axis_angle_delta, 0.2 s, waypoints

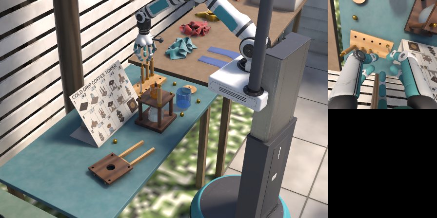R 694 84 254, -1 0 -100, 50 87 0, 41, tips 0 -29 146, 27 -9 146, 17 23 146, -17 23 146, -27 -9 146. Base. Camera -779 1612 1438, 53 -61 -59, -75 -66 0

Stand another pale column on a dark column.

position: 3.7 -2.9 -2.3; rotation: 0.40 -0.65 0.65 0.6; gripper: 4.1; thumb: 0.0 0.0 0.0; index: 0.0 0.0 0.0; middle: 0.0 0.0 0.0; ring: 0.0 0.0 0.0; little: 0.0 0.0 0.0
base: 0.0 0.0 0.0
